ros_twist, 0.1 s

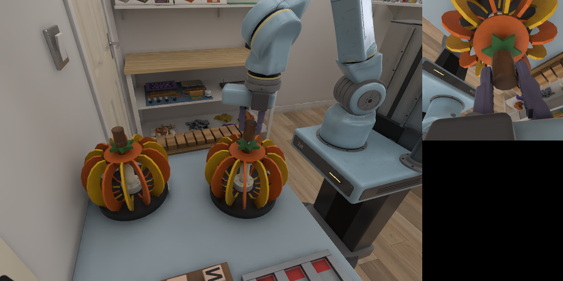R 486 135 1057, 1 0 -100, 87 -50 1, 26. Camera 705 519 1311, -24 -79 -56, -96 28 1

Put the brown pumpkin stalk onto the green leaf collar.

twist: {linear: {x: -0.001, y: 0.001, z: -0.012}, angular: {x: 0.00, y: 0.00, z: 0.00}}
gripper: {position: 0.017}
